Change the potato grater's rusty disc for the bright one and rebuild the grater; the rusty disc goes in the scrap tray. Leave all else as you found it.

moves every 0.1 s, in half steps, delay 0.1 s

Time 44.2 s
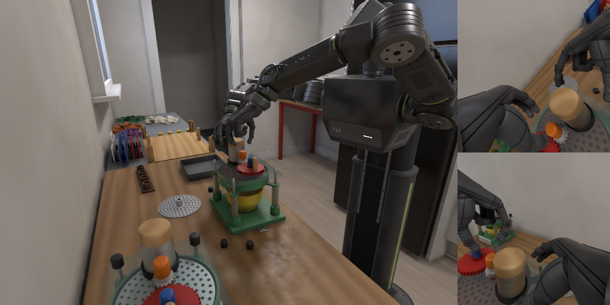C521 R495571456527578444415492448072t512497605i520581605m505582605r492533555l482532550e529536564 L504563435499600500598501518033t513484604i520438605m506437605r492466555l482467550e584497392

hold
hold
hold
R504498499
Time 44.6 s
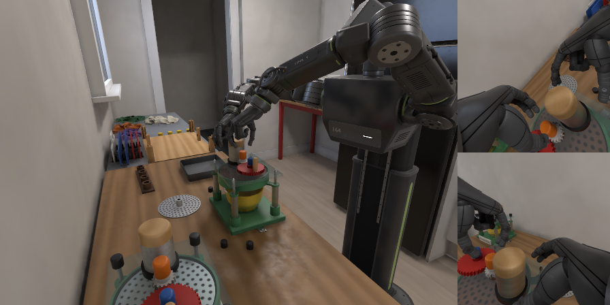C521 R495571456527578444415492448072t512497605i520581605m505582605r492533555l482532550e529536564 L504565436500600500598500520033t513484604i520438605m506437605r492466555l482467550e583497393

hold
L504498501
L506496500
hold
L506498500
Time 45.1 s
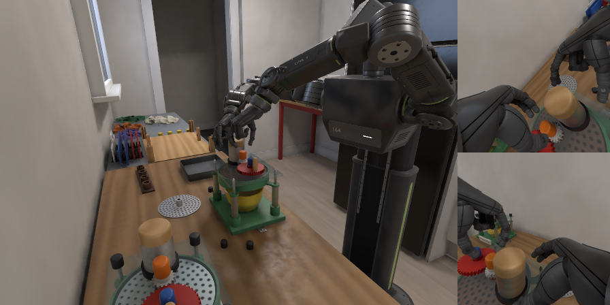C521 R495571456527578444415492448072t512497605i520581605m505582605r492533555l482532550e529536564 L505565436500600500598500520033t513484604i520438605m506437605r492466555l482467550e583497394

hold
hold
hold
R511516486 L501514498
R517536472 L499530496
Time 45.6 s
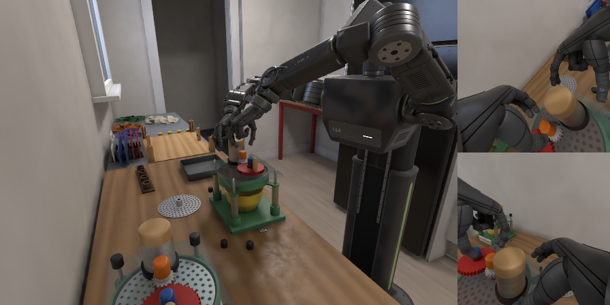C521 R495571456527578444415492448072t512497605i520581605m505582605r492533555l482532550e529536564 L505565436500600500598500520033t513484604i520438605m506437605r492466555l482467550e583497393

R522550462 L499540496
R522554460 L501540498t500497500i500502500m500502500
R519544467e476498470 L502532499t500495500i500504500m500504500e486526489
R518532476t500502500i500498500m500498500 L504524501i500504500e486528488
